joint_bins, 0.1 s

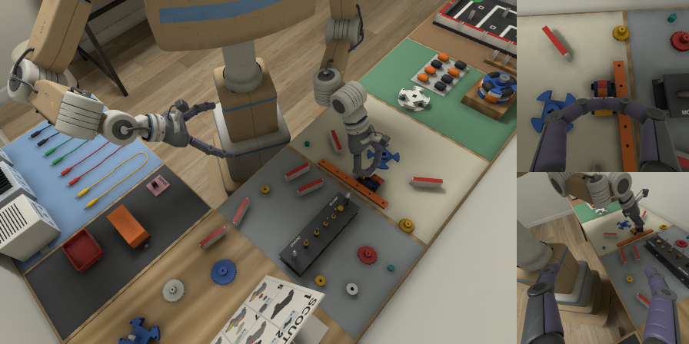R joints 38 45 -42 106 -72 16 136, 303 -118 240, -15 82 -55, 98 8 -15, 126, tips 0 -74 146, 0 74 147. L joints 10 5 -36 87 59 -68 96, 433 264 55, 46 25 -85, 49 -87 1, 0, tips 0 8 129, 0 -5 130. Torso joints 635. Base. Camera 829 -109 865, -52 7 -85, 26 96 -8

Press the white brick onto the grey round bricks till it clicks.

128 128 128 127 128 128 128 255 128 128 128 128 128 128 127 127 130 126 125 130 130 0 128 128 128 128 128 128 128 128 128 128
